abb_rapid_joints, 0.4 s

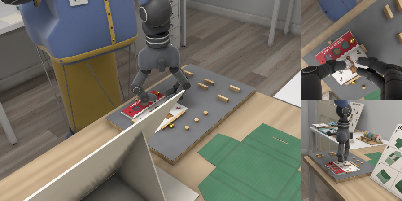R joints 116 22 -111 115 -70 18 113, 659 -12 53, -1 1 -100, 38 92 1, 26, tips 0 -25 159, 15 24 160, -15 23 160. Torso joints 501. Base. Camera 1294 -374 579, -72 37 -59, 50 86 -7
MoveAbsJ [116.5,22.2,-110.9,114.5,-70.1,18.1,113.5], vmax, fine, tool0;
g_MoveTo 25.8;
Set_thumb [0.0,-25.0,158.6];
Set_index [15.2,23.6,160.1];
Set_middle [-15.2,23.1,160.4];
Set_torso [501.4];
Set_base [0.0,0.0,0.0];

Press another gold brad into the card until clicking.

MoveAbsJ [115.5,22.8,-113.6,106.0,-70.7,18.8,125.2], vmax, fine, tool0;
g_MoveTo 26.0;
Set_thumb [0.0,-25.2,158.6];
Set_index [15.2,23.8,160.0];
Set_middle [-15.2,23.3,160.3];
Set_base [0.0,0.1,0.0];
